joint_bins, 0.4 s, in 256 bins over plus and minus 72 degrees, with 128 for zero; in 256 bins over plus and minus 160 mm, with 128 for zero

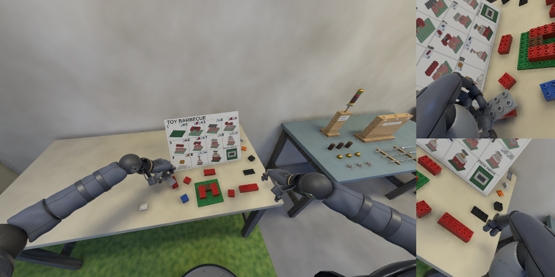R joints -18 68 -4 133 34 -60 45, 401 -320 123, 0 1 -100, 100 6 0, 82, tips 15 -2 124, 24 95 125, 6 95 125, -10 40 66, -22 39 59. L joints 48 44 -65 99 61 -51 -1, 538 136 86, 0 1 -100, -66 75 1, 8, tips 17 -31 106, 18 -62 108, 6 -44 67, -10 -41 60, -22 -40 54. Torso joints 700. Base. Head -8 41. Camera 133 -11 680, 74 -10 -66, -13 -99 0

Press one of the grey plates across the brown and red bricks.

128 128 128 128 128 128 128 218 128 128 128 128 128 128 128 128 128 128 128 128 128 128 128 118 98 128 137 63 89 208 0 128 126 127 128 129 127 128 127 126 128 127 126 128 127 127 128 128 128 128 128 128
